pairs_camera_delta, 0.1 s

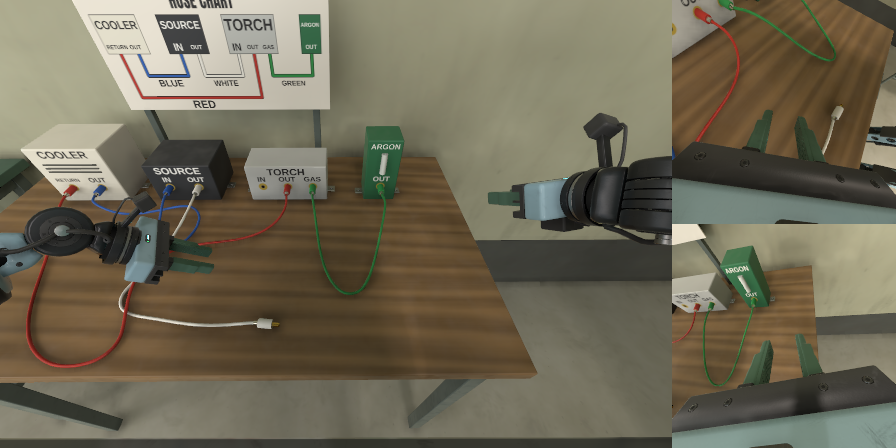R 290 -47 465, -16 -10 98, 98 -14 15, 32. L -258 70 539, 68 28 68, 38 67 -64, 32. Base. Head 0 46. Camera 1381, 0 -69 -72

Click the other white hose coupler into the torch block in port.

R: position x=+0 y=+0 z=+0 | L: position x=+16 y=+21 z=-20 rotation rx=+0.0 ry=+6.6 rz=+6.8 | base forward=+0 left=+0 turn_left=+0.0
